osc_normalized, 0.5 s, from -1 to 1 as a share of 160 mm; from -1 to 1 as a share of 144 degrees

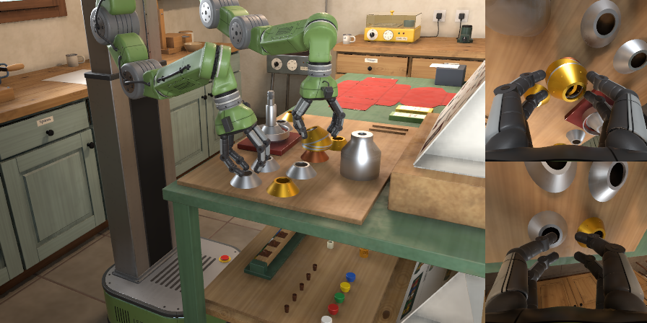R 493 -282 61, 30 5 -95, 94 16 31, 26, tips 18 -21 146, 18 21 147, -18 21 146, -18 -21 147. L 570 -53 89, 0 0 -100, -81 -58 0, 62, tips 19 39 146, 18 -39 146, -18 -39 146, -18 39 147. Base. Camera 974 -1160 481, -46 80 -38, 87 49 -3

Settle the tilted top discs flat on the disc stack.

[0.000, 0.000, 0.000, 0.000, 0.000, 0.000, 0.58, 0.000, 0.000, 0.000, 0.000, 0.000, 0.000, 0.000, 0.000, 0.000, 0.000, 0.000, 0.000, -0.015, -0.003, 0.122, 0.003, -0.019, 0.061, -0.30, 0.000, 0.062, 0.000, 0.000, -0.067, -0.005, 0.000, -0.062, 0.001, 0.000, 0.066, 0.000, 0.000, 0.000, 0.000]
